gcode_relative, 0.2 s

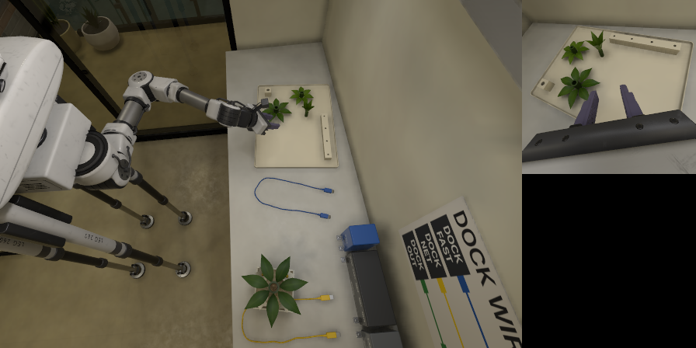R 734 257 107, 64 35 -69, 47 -88 -1, 40. Base. Camera 704 -344 906, -3 43 -90, 100 -4 -5

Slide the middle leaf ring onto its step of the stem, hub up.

G91 G1 X0.2 Y45.9 Z-15.7 A0.1 B-0.4 C4.2 S39.7
